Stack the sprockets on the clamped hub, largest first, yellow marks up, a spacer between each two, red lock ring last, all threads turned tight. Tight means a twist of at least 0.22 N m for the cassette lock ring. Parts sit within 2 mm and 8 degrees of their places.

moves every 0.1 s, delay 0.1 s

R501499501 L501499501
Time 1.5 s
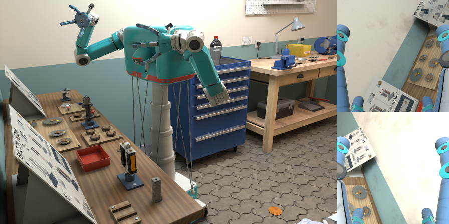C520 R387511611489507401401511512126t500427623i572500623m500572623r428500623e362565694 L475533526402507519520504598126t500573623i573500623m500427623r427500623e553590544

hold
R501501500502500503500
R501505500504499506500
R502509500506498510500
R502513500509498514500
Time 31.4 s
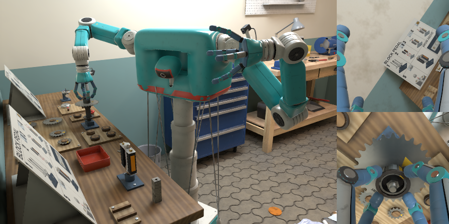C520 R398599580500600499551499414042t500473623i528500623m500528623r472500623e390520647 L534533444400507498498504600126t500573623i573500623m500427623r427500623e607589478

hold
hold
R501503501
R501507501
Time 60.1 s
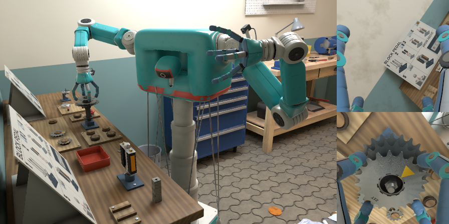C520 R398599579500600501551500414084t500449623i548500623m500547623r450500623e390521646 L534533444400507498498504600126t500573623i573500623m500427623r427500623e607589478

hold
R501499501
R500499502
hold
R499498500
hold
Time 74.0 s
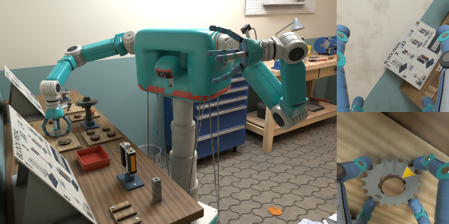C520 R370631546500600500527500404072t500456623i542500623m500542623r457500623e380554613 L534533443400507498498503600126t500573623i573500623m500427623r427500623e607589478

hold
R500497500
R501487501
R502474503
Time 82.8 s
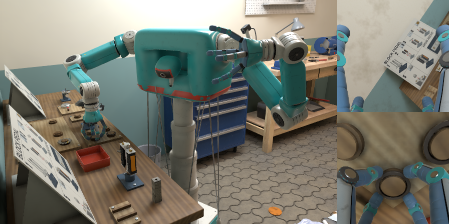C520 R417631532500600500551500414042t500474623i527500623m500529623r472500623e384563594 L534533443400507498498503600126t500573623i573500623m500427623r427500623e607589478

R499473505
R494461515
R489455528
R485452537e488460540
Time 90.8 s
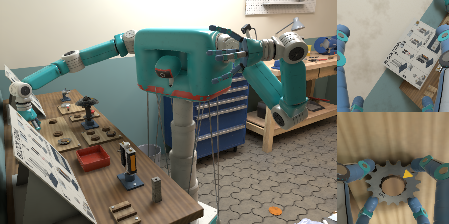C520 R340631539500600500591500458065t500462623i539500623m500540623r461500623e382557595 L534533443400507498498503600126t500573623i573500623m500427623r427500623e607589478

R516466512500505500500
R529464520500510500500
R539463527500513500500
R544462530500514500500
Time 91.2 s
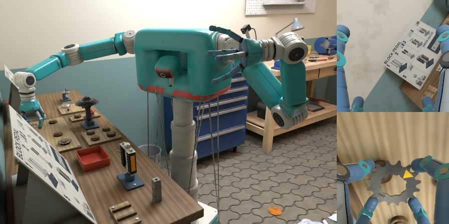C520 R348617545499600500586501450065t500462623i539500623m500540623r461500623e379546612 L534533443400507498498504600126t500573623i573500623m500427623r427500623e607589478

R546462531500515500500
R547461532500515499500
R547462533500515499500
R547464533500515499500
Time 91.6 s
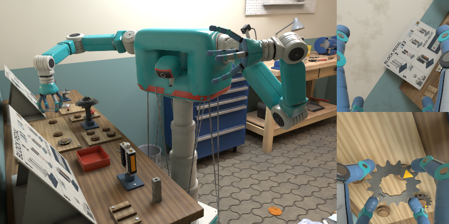C520 R368601559499600500574501433065t500462623i539500623m500540623r461500623e381533631 L534533443400507498498503600126t500573623i573500623m500427623r427500623e607589478

R549472534500515499500
R552482535500515499500
R549495533500513499500
R541506528500510499500
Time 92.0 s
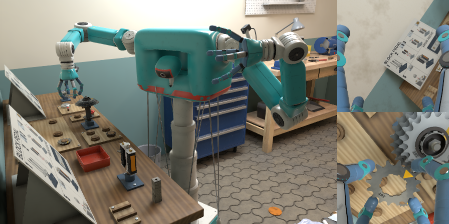C520 R389592574499600501558501418065t500462623i539500623m500540623r461500623e389520645 L534533444400507498498503600126t500573623i573500623m500427623r427500623e607589478

R525513517500506499500
R510515507
R502510501
hold
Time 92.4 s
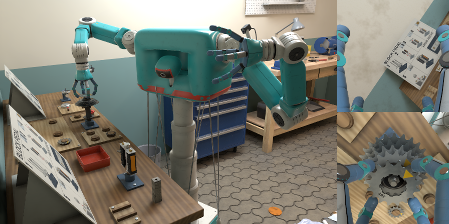C520 R398597580500600501551501414065t500462623i539500623m500540623r461500623e390520647 L534533444400507498498503600126t500573623i573500623m500427623r427500623e607589478

hold
R500500501500500501500
R500501500500500502500
R501502500
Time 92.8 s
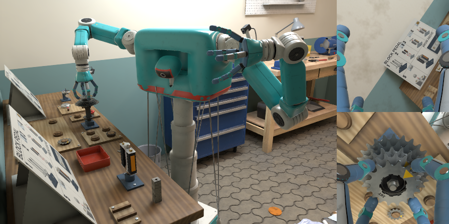C520 R398598580499600501551502414065t500462623i539500623m500540623r461500623e390520647 L534533444400507498498504600126t500573623i573500623m500427623r427500623e607589478

hold
R500500501
R499500500
R500500500
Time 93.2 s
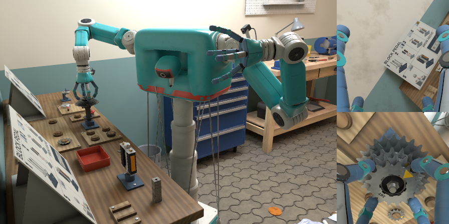C520 R398599580498600501551502414065t500462623i539500623m500540623r461500623e390521647 L534533444400507498498504600126t500573623i573500623m500427623r427500623e607589478

hold
hold
R501499501
hold
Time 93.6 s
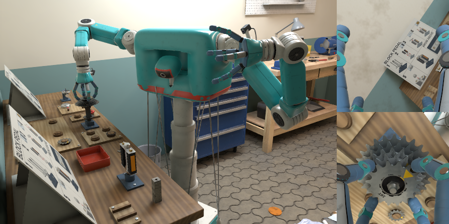C520 R398599580498600501551502414065t500462623i539500623m500540623r461500623e390521646 L534533444400507498498504600126t500573623i573500623m500427623r427500623e607589478

R500499501
R499499501
R499499500
R500500500
R501501500
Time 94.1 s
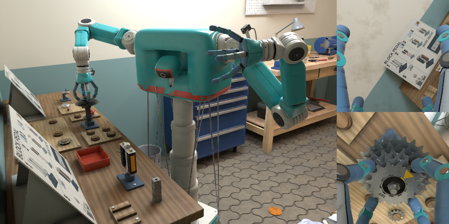C520 R398599580498600501551502414065t500462623i539500623m500540623r461500623e390521646 L534533444400507498498504600126t500573623i573500623m500427623r427500623e607589478

hold
Rm500497500
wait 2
Rt500501500i499500500m500498500r502500500
Rt500501500i499500500m500500499r501500500
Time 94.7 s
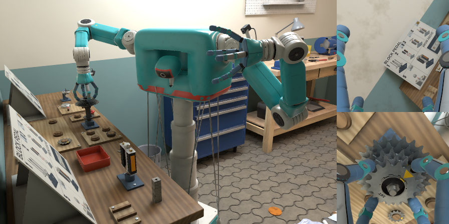C520 R398600580498600501551502414065t500462623i539500623m500540623r461500623e390521646 L534533444400507498498504600126t500573623i573500623m500427623r427500623e607589478

Rt500498500i502500500m500502500r498500500
Rt500497500i503500500m500503500r497500500
Rt500495500i504500500m500504500r496500500
Rt500494500i505500500m500504500r495500500
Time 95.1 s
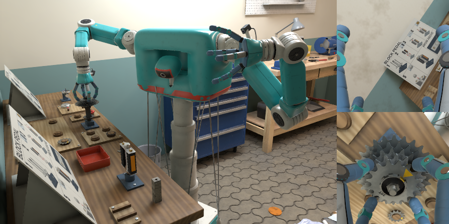C520 R398600580498600501551502414071t500459623i542500623m500543623r459500623e390521646 L534533444400507498498504600126t500573623i573500623m500427623r427500623e607589478

Rt500496500
hold
hold
hold
R501488500t500505500i495500500m500495500r505500500
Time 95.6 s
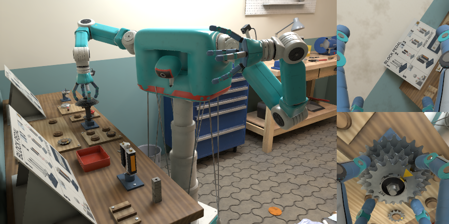C520 R398600580498600501551502414077t500455623i545500623m500545623r455500623e390521646 L534533444400507498498504600126t500573623i573500623m500427623r427500623e607589478

R503477496
R514476481t500505500i495500500m500495500r505500500e491504485
R526484464i497500500m500497500r503500500e477522465
R535498456500500499500t500507499i491500499m500491499r510500498
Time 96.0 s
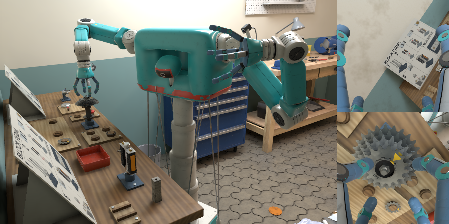C520 R404592572498600501551502414067t500460623i540500623m500540623r460500624e386523640 L534533444400507498498504600126t500573623i573500623m500427623r427500623e607589478

R540512456t500503499i497500500m500497500r504500499
R540525462499501499500t500499500i501500500m500501500r499500500
R537533466m500503501
R536537467
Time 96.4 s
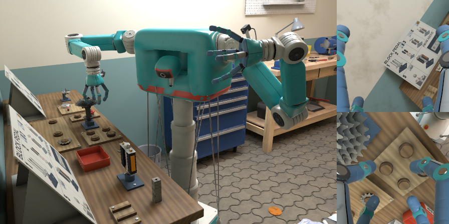C520 R420601555499600501551501414063t500462623i538500623m500538623r463500623e379543614 L534533444400507498498503600126t500573623i573500623m500427623r427500623e607589478

R533538467
R528538471
R522537478
R514532487
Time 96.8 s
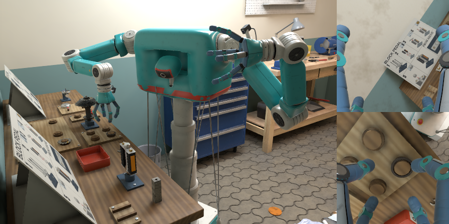C520 R432618543499600501551501414064t500461623i539500623m500539623r462500623e383560595 L534533443400507498498503600126t500573623i573500623m500427623r427500623e607589478

R506524495
R502513499
hold
hold
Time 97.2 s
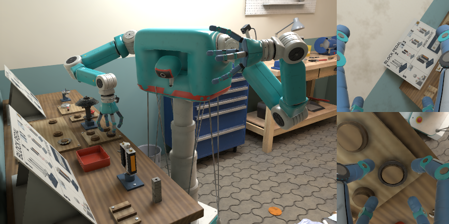C520 R433625541499600500551501414064t500461623i539500623m500539623r462500623e385565594 L534533443400507498498504600126t500573623i573500623m500427623r427500623e607589478

R500499501
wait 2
R500506501t500505500i495500501m500494500r505500500
R500513501
R500514501t500505500i495500500m500494500r505500500
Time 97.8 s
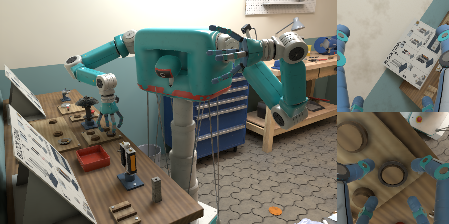C520 R433627541499600500550501414060t500464623i537500623m500536624r463500623e385566594 L534533443400507498498503600126t500573623i573500623m500427623r427500623e607589478

R500510501t500505500i494500500m500494500r505500500
R500505501t500505500i494500500m500494500r505500500
R500501501t500505500i495500500m500494500r505500500
Rt500505500i494500500m500494500r505500500
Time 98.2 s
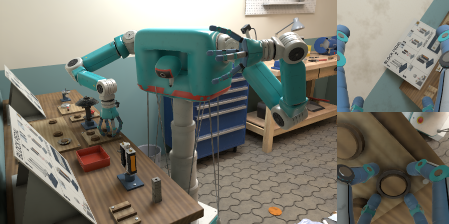C520 R433631541499600500551500414046t500470623i530500623m500530624r469500623e386568595 L534533443400507498498503600126t500573623i573500623m500427623r427500623e607589478

Rt500505500i494500500m500494500r505500500
Rt500500499i497500500m500499499r505500500
Rt500503499i496500498m500495498r503500499
Ri496500498
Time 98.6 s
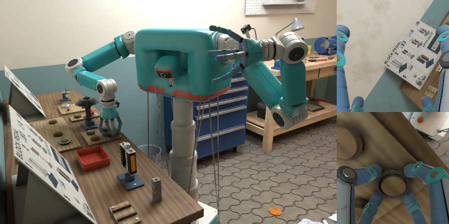C520 R433631541499600500551500414043t500472623i528500624m500527624r472500624e386568595 L534533443400507498498503600126t500573623i573500623m500427623r427500623e607589478

hold
hold
R500487501500500499500
R497473504i497500499
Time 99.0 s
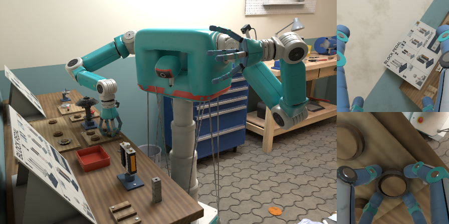C520 R433629542500600500551500414042t500472623i528500623m500527623r472500623e385567595 L534533443400507498498503600126t500573623i573500623m500427623r427500623e607589478

R488462512
R480455522500500501500
R473452530e485454538
R470452533
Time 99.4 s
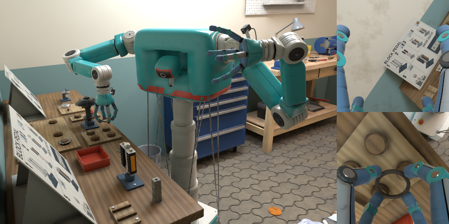C520 R425612550499600500551500414042t500472623i528500623m500527623r472500623e380552606 L534533443400507498498503600126t500573623i573500623m500427623r427500623e607589478

R468452532
R465454531500500501500
R461465537
R459478543
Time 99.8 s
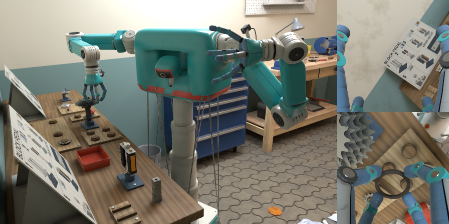C520 R410594564498600500551501414042t500472623i528500623m500527623r472500623e381531630 L534533443400507498498503600126t500573623i573500623m500427623r427500623e607589478

R464494544500500501500
R473506539
R485513524
R494514509
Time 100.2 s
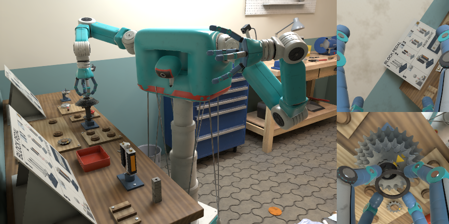C520 R398595579498600499551501414042t500472623i528500623m500527623r472500623e391518647 L534533444400507498498504600126t500573623i573500623m500427623r427500623e607589478

R499509501
hold
hold
hold
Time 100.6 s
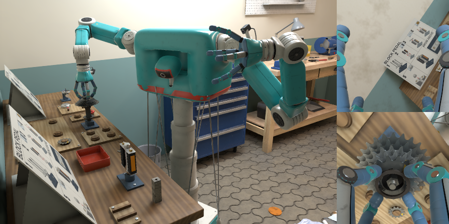C520 R398597580498600500551501414042t500472623i528500623m500527623r472500623e391519647 L534533444400507498498503600126t500573623i573500623m500427623r427500623e607589478

R500500500
R500501500
R500501501
R500500501
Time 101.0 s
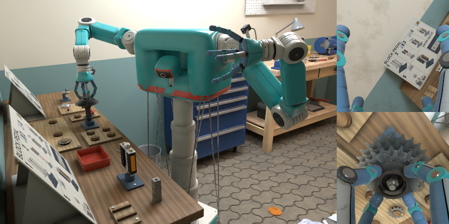C520 R398598579498600500551501414042t500472623i528500623m500527623r472500623e390519647 L534533444400507498498503600126t500573623i573500623m500427623r427500623e607589478

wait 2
Rt500501500i498500500m500498500r502500500
Rt500499500i499500500m500499500r501500500
Rt500499500i502500500m500502500r498500500
Rt500497500i503500500m500503500r497500500
Rt500496500i504500500m500504500r496500500
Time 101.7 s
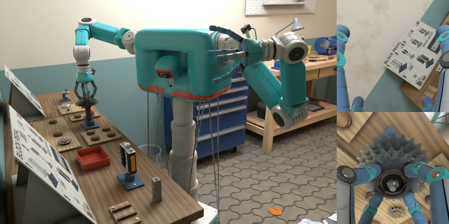C520 R398598580498600500551501414045t500470624i529500623m500529624r470500623e390519647 L534533444400507498498504600126t500573623i573500623m500427623r427500623e607589478

Rt500495500i505500500m500506500r495500500
hold
hold
hold
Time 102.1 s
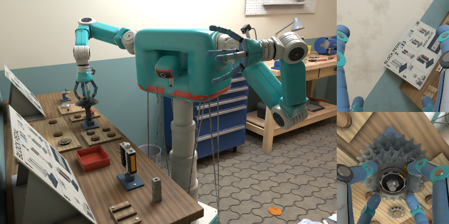C520 R398598580498600500551501414056t500465624i534500623m500535624r466500623e390519647 L534533444400507498498503600126t500573623i573500623m500427623r427500623e607589478

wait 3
R500488497t500496500i504500500m500504500r496500500
R498477490500503500500t500489500i512500500m500511500r489500500
R495479475500512500500
R492490460500521499500m500507499
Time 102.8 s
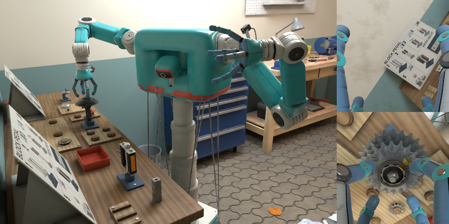C520 R397592577497600500547501412069t500458624i541500624m500541624r460500624e388521644 L534533444400507498498504600126t500573623i573500623m500427623r427500623e607589478

R489501452500525499500
R489508451500526500500e480530452
R491516455499526500500
R493522459499525500500
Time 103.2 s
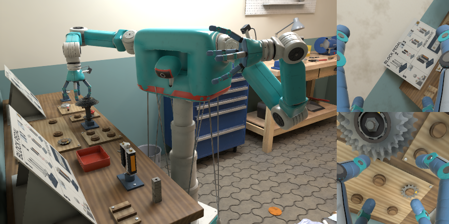C520 R393594556499600501512501401077t500455624i546500623m500545623r455500623e380534625 L534533443400507498498503600126t500573623i573500623m500427623r427500623e607590478

R492527461499525500500
R492528461499525500500
R492528460499525500500
R493528462499525500500
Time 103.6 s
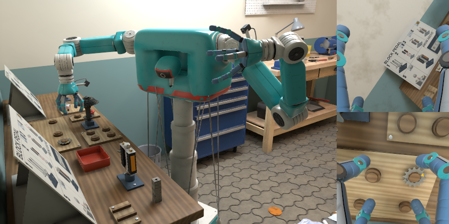C520 R389606539500600500475500403078t500455624i546500623m500545623r455500623e379546608 L534533443400507498498503600126t500573623i573500623m500427623r427500623e607589478

R493531464499525500500
R493532469500522500500
R496531481500513500500
R499526491
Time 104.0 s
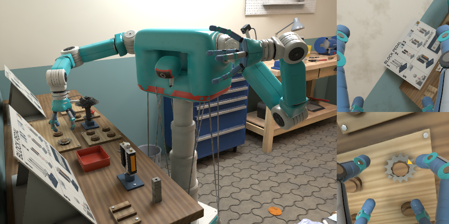C520 R386619524501600501444501417078t500455624i546500623m500545623r455500623e382556595 L534533443400507498498503600126t500573623i573500623m500427623r427500623e607589478

R500515498499500501500
hold
hold
hold
